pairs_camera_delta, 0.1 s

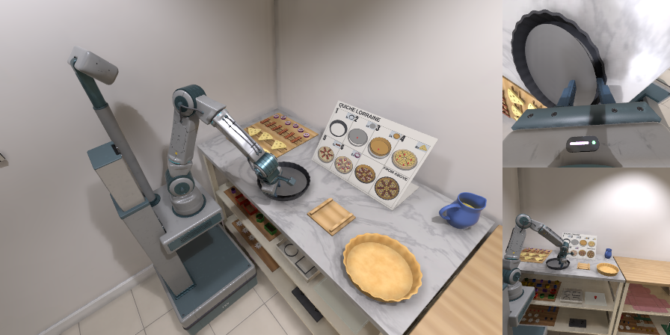R 105 95 1074, 24 47 85, -34 86 -38, 40. Base. Camera 820, -10 -75 -65

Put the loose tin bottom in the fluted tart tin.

position x=-3 y=-6 z=-11 rotation rx=-2.7 ry=-0.7 rz=+1.3 grip=-1 | base forward=+0 left=+0 turn_left=+0.0
